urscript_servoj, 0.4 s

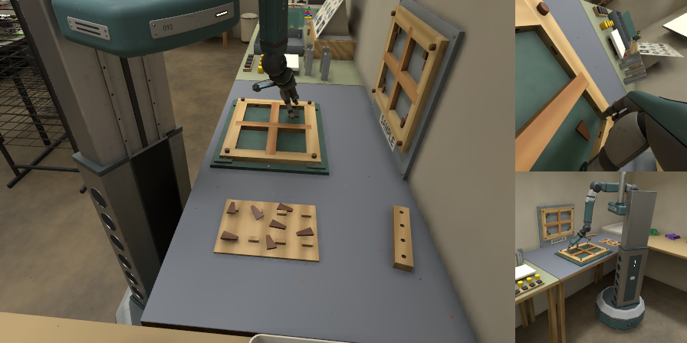R joints -86 81 94 -37 -33, 103 535 851, 34 14 -93, -38 93 0, 68, tips 15 -10 124, 15 103 124, 6 44 74. Torso joints 900. Base. Camera 586 -389 1366, -45 65 -62, 82 58 1
servoj([-1.5013, 1.4119, 1.6474, -0.6523, -0.5831])
rq_move(73)
set_thumb([0.015, -0.010, 0.124])
set_index([0.015, 0.103, 0.124])
set_middle([0.006, 0.044, 0.074])
set_torso([0.900])
set_base([0.000, 0.000, 0.0000])

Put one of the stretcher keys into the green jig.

servoj([-1.4988, 1.4794, 1.5403, -0.6049, -0.5645])
rq_move(150)
set_thumb([0.015, 0.011, 0.112])
set_index([0.015, 0.082, 0.112])
set_middle([0.006, 0.044, 0.073])
set_base([0.000, 0.000, -0.0004])
